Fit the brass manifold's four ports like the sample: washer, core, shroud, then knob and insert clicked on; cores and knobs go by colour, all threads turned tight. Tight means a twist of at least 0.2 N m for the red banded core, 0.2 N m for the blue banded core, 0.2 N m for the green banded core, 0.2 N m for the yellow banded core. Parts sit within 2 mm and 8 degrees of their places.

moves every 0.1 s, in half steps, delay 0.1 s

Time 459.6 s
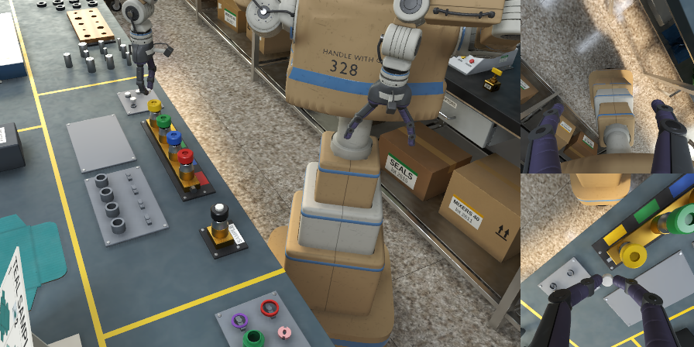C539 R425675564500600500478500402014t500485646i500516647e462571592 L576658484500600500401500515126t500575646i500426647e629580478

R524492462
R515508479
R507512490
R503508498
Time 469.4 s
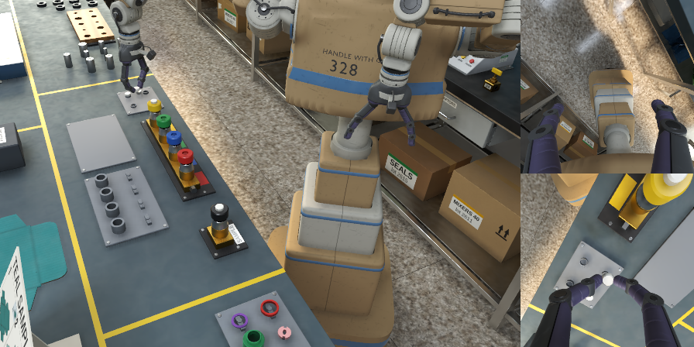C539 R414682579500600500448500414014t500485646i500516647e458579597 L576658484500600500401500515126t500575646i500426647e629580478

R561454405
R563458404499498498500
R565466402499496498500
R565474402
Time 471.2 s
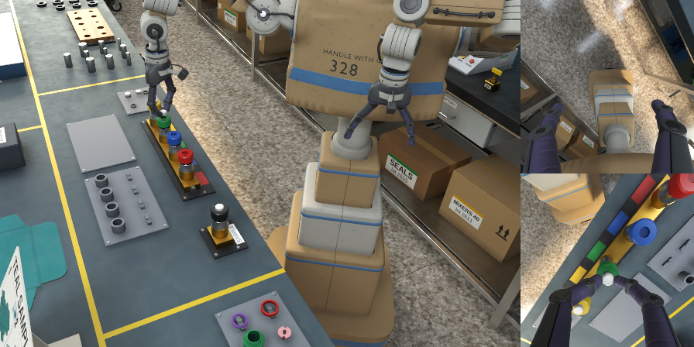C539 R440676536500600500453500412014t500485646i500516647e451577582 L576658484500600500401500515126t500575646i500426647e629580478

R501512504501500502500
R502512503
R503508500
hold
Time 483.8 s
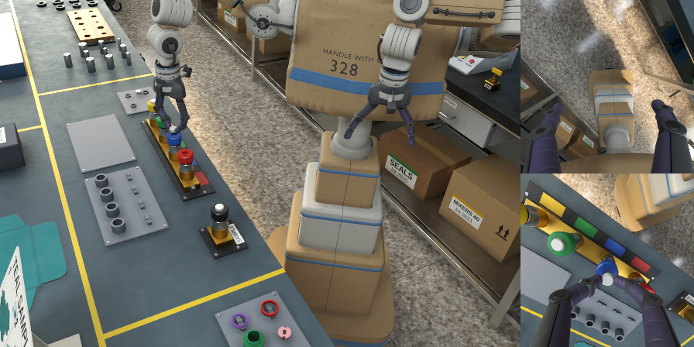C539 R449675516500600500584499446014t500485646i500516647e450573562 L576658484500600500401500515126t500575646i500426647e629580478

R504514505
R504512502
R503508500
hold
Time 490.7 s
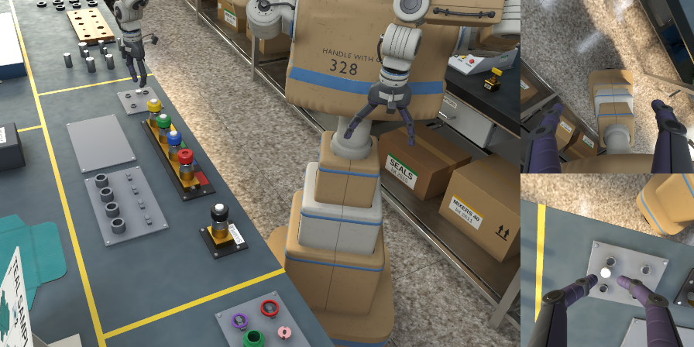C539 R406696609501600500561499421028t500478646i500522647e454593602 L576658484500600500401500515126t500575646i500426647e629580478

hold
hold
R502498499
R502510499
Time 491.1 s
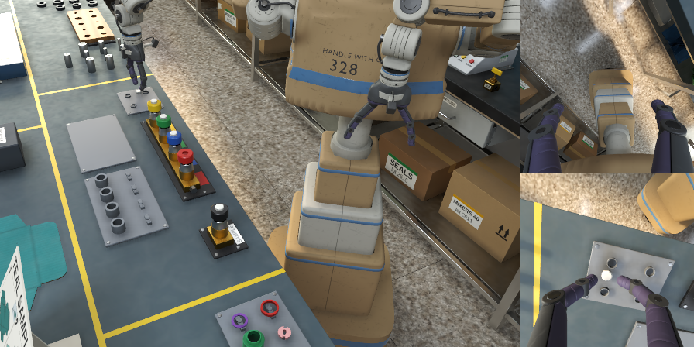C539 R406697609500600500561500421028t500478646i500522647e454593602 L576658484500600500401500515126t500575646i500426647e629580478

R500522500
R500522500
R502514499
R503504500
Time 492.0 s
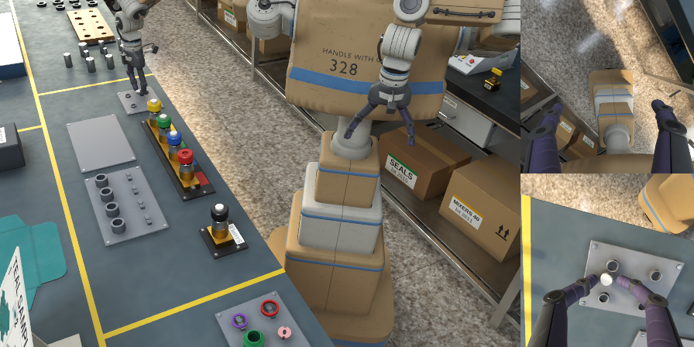C539 R405702609500600500561500421022t500481646i500519647e452597602 L576658484500600500401500515126t500575646i500426647e629580478

Rt500505500i500495500
Rt500505500i500495500
Rt500505500i500495500
Rt500503498i500496498
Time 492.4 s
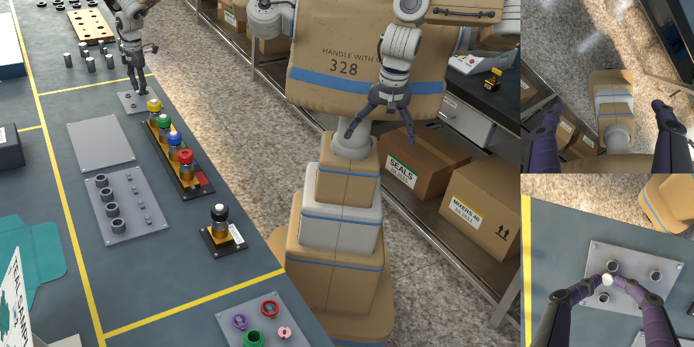C539 R405702609500600500561500421015t500485647i500517647e452597602 L576658484500600500401500515126t500575646i500426647e629580478

Rt500505497i500491496
R504492502
R503484500t500507498i500490497
R503470498i500491497
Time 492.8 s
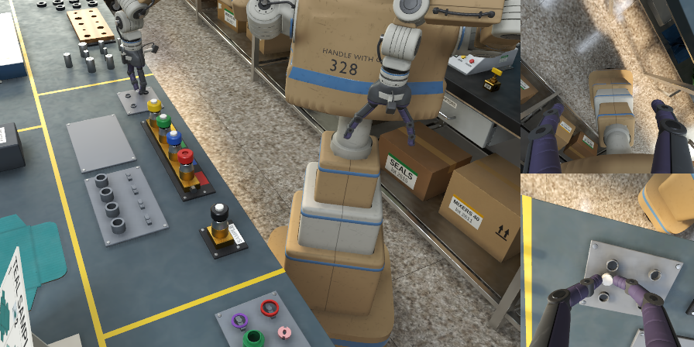C539 R405701609500600500561500421014t500485646i500516646e452596602 L576658484500600500401500515126t500575646i500426647e629580478

R508454491
R517442475
R526436454
R536436431
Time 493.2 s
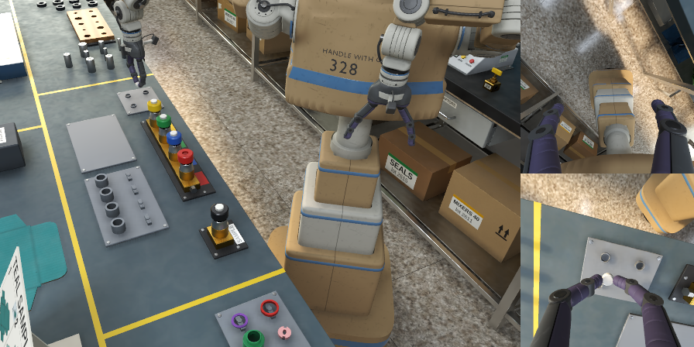C539 R408689603500600500561500421014t500485646i500516646e457586602 L576658484500600500401500515126t500575646i500426647e629580478

R546442414
R552448402
R554456398
R553464396
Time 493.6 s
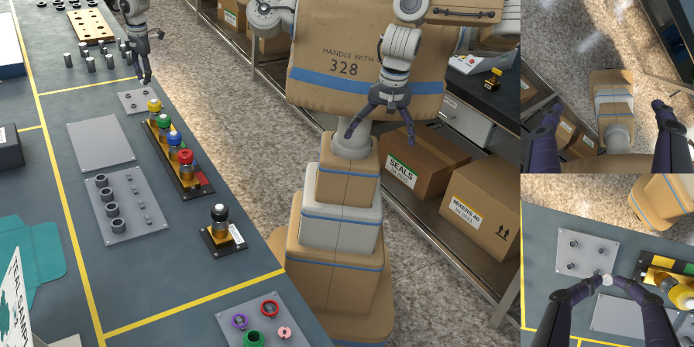C539 R417679585499600501561501421014t500485646i500516646e462578600 L576658484500600500401500515126t500575646i500426647e629580478

R553468396
R554470395
R555474392
R556478391
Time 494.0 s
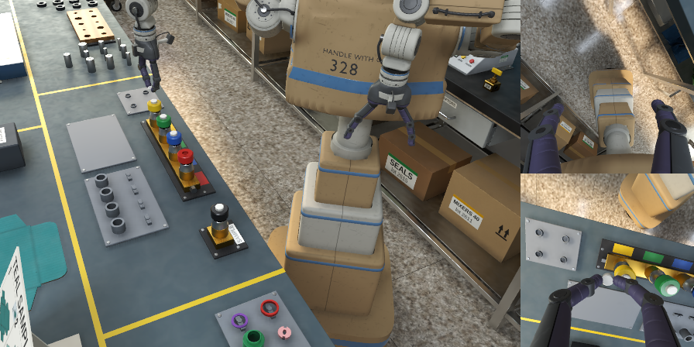C539 R429672558499600501561501421014t500485646i500516646e461572594 L576658484500600500401500515126t500575646i500426647e628580478

R556482391
R556484394
R556486391
R558488390
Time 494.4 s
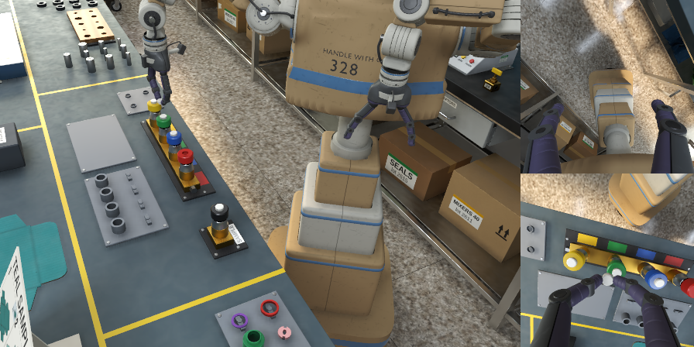C539 R439669537499600501561501421014t500485646i500516646e457572585 L576658484500600500401500515126t500575646i500426647e628580478

R555492392
R556496391
R555502392e496496391
R552508402
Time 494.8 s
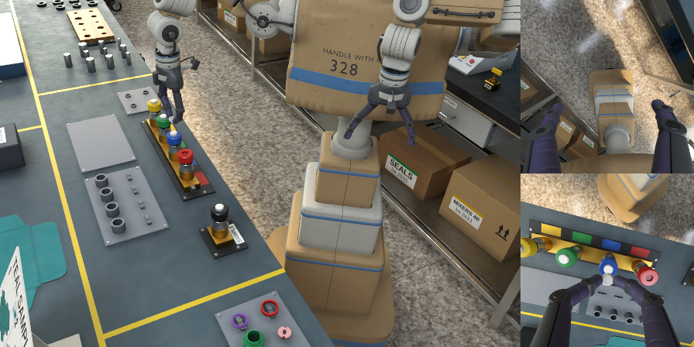C539 R451668513499600501561501420014t500485646i500516646e450573565 L576658484500600500401500515126t500575646i500426647e628580478

R545514417
R532518439
R518522464
R510520483
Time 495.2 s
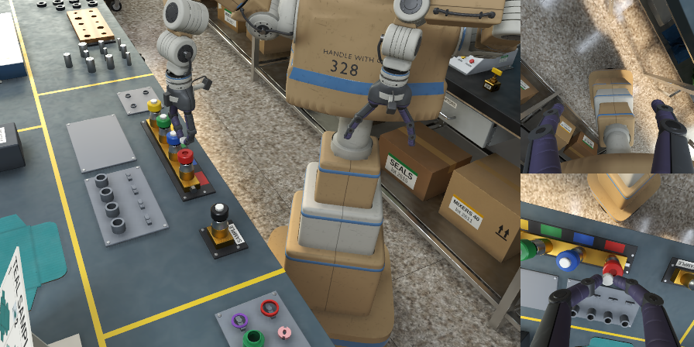C539 R459673497500600501560501420014t500485646i500516646e452572543 L576658484500600500401500515126t500575646i500426647e628580478

R504514495
R502506499
R501502502
hold
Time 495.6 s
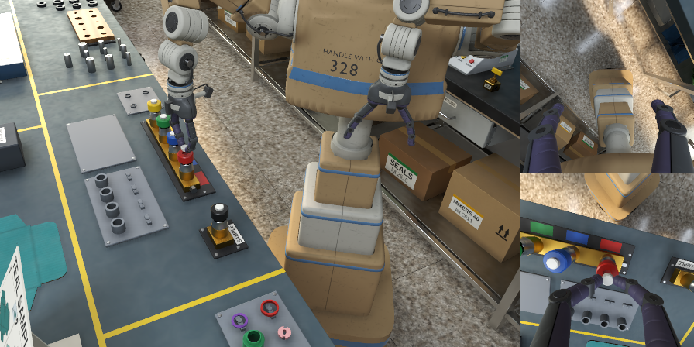C539 R459676495500600500560500420014t500485646i500516646e452574541 L576658484500600500401500515126t500575646i500426647e628580478

hold
hold
R502504503
R502510503
R502510503
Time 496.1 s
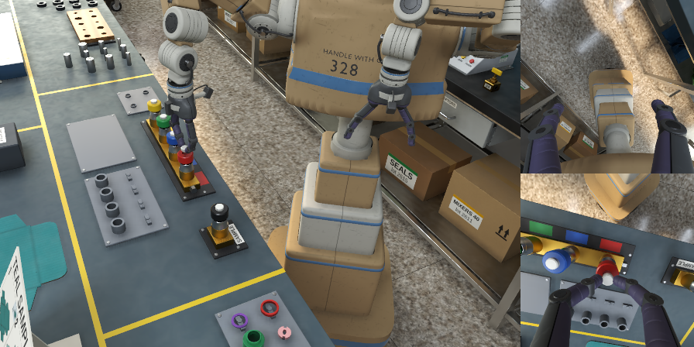C539 R459676496500600500560500420014t500485646i500516646e452574541 L576658484500600500401500515126t500575646i500426647e628580478

R502506503
hold
hold
Rt500503499i500495499
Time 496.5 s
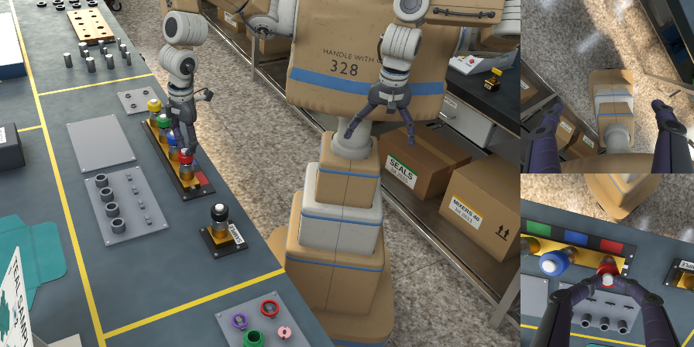C539 R459678496500600500560500420014t500485646i500516646e451575541 L576658484500600500401500515126t500575646i500426647e628580478

Rt500499500i500499500
Rt500498500i500502500
Rt500496500i500504500
hold
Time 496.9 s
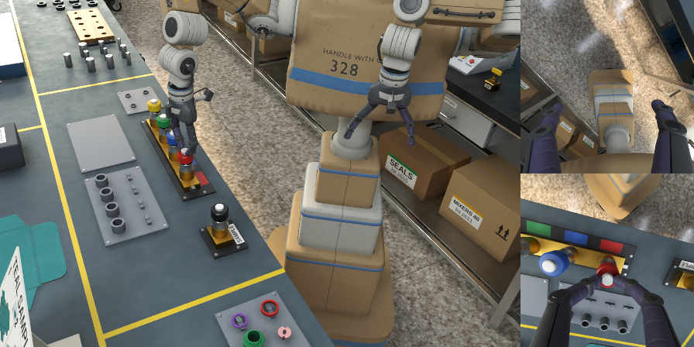C539 R459678496500600500561500420017t500484646i500517646e451575541 L576658484500600500401500515126t500575646i500426647e628580478

hold
Ri500503500
Ri500503501
Ri500504501
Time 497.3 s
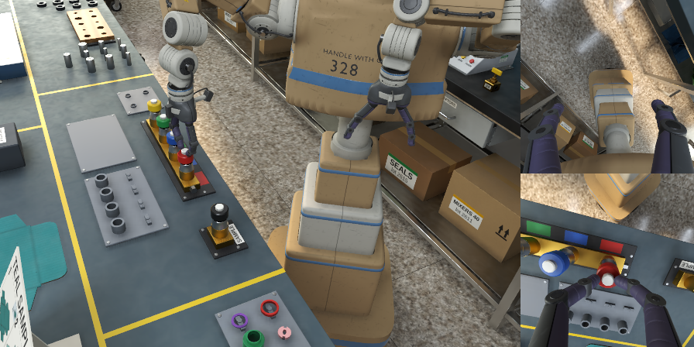C539 R459678496500600500560500420021t500481646i500518646e451575541 L576658484500600500401500515126t500575646i500426647e628580478

R503494500
R501488502i500504501
R501480504t500499500i500501500
R495480514i500499500
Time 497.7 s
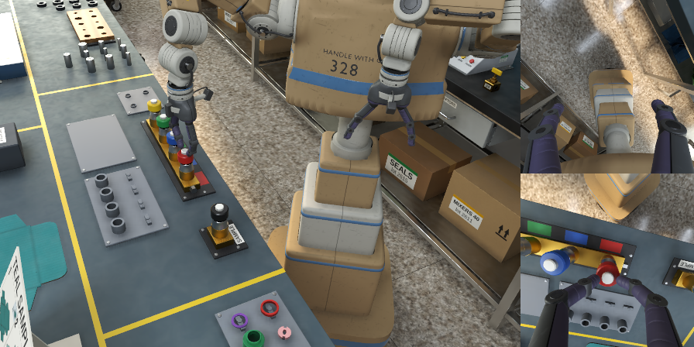C539 R459677496500600500560500420024t500481646i500522647e451574542 L576658484500600500401500515126t500575646i500426647e628580478

R485486523i500498500
R485496523
R492502513
R501508504
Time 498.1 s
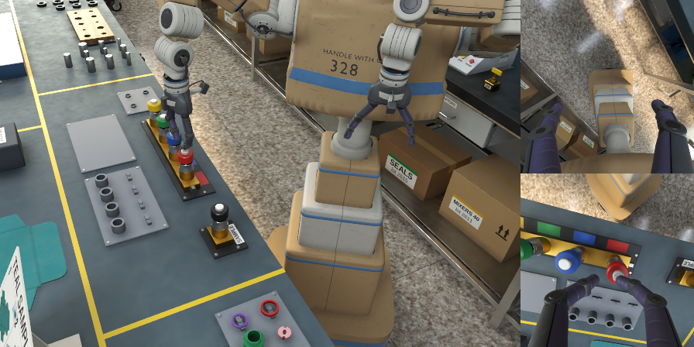C539 R456676500500600499561500420023t500480646i500520647e450574546 L576658484500600500401500515126t500575646i500426647e628580478

R504512502
R504514502
R501516504502500499500
R499518506
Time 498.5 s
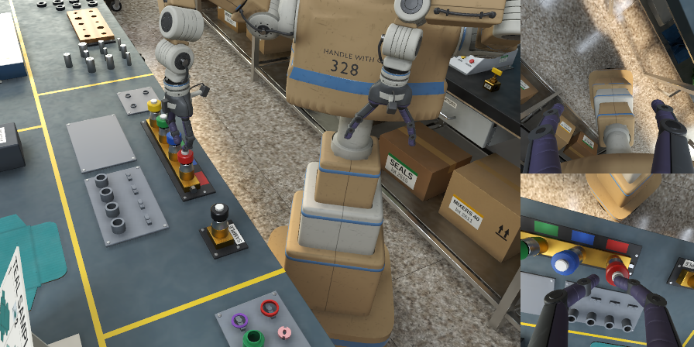C539 R457677499500600499561499421020t500480646i500517644e449576545 L576658484500600500401500515126t500575646i500426647e628580478

Ri500504503
R499512508i500505505
R499506508
R499498508i500506506
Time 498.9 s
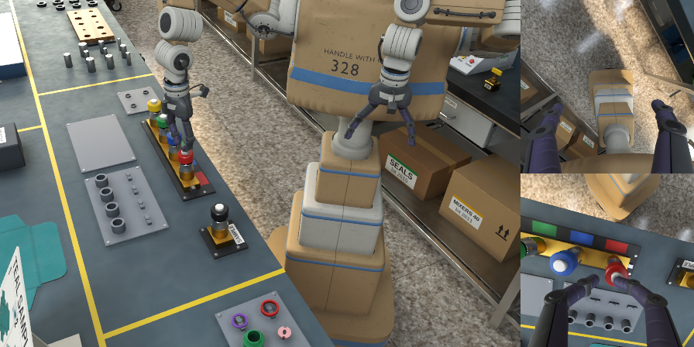C539 R457677499501600499561498421020t500480646i500517644e449576545 L576658484500600500401500515126t500575646i500426647e628580478

R499488508i500507505
R502486506i500506504
R504490502
R504492502i500498499
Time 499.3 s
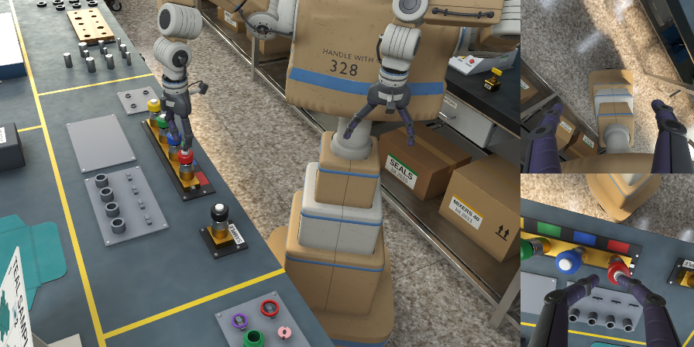C539 R456676500501600500561499420026t500480646i500523649e450575546 L576658484500600500401500515126t500575646i500426647e628580478

Ri500497498
hold
R501490502t500490500i500508498
R501476502t500481500i500518499
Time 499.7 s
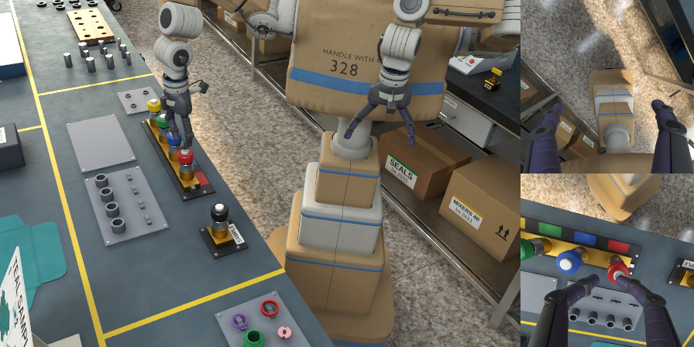C539 R456675500501600500561500420026t500478646i500521647e450574546 L576658484500600500401500515126t500575646i500426647e628580478

R503458500
R504442502
R502428503
R503416500
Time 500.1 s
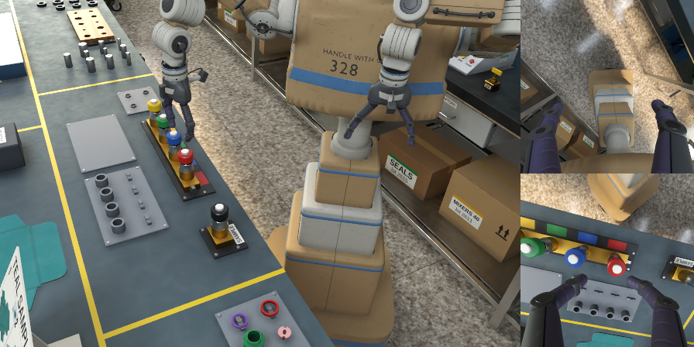C539 R456663500501600500560500420059t500462646i500537647e453569551 L576658484500600500401500515126t500575646i500426647e629580478

R503420500e518478514
R502434503e514484509
R502452503e514486502
R501472502
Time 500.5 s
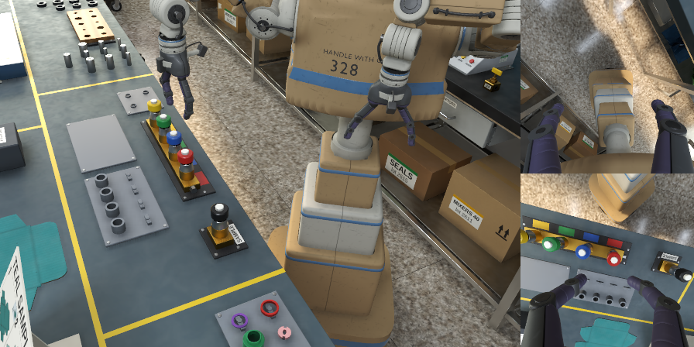C539 R456649500501600500561500420060t500461646i500538647e457564555 L576658484500600500401500515126t500575646i500426647e628580478

R503488500
hold
hold
hold
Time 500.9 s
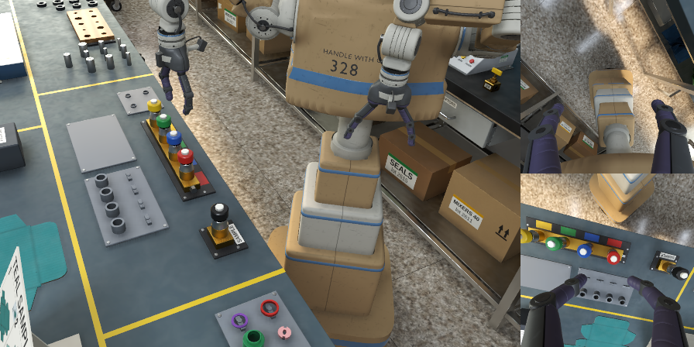C539 R456648500501600500561500420060t500461646i500538647e458564554 L576658484500600500401500515126t500575646i500426647e628580478

hold
hold
hold
hold
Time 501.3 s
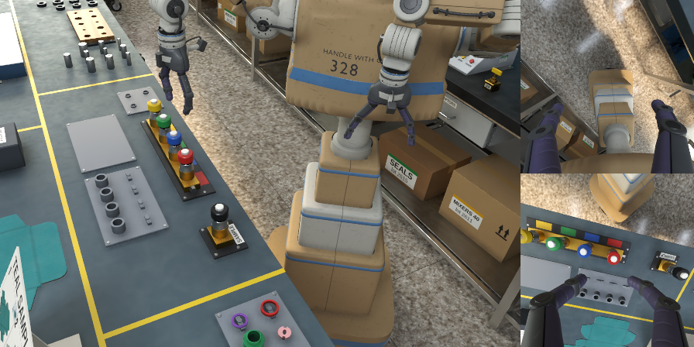C539 R456648500501600500561500420060t500461646i500538647e458564554 L576658484500600500401500515126t500575646i500426647e628580478

hold
hold
hold
hold
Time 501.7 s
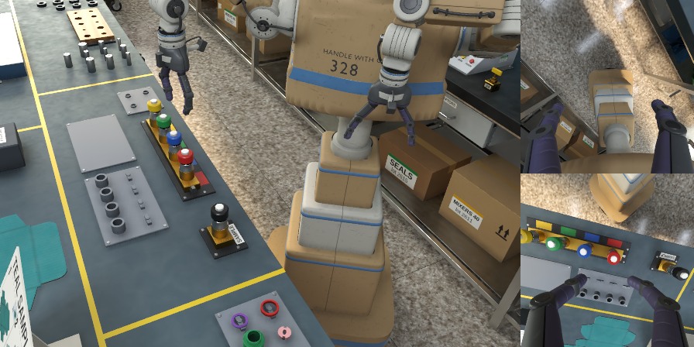C539 R456648500501600500561500420060t500461646i500538647e458564554 L576658484500600500401500515126t500575646i500426647e628580478

done
